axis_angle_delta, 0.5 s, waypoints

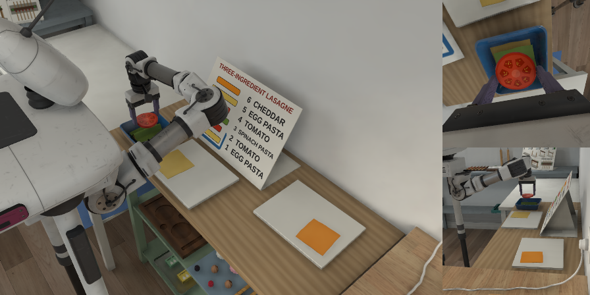R 563 339 948, 1 1 -100, -100 2 -1, 80. Camera 10 -772 1848, 48 59 -65, 78 -63 0

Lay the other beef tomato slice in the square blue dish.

position: -0.1 0.5 -0.2; rotation: 0.00 0.00 -1.00 0.5; gripper: 7.9
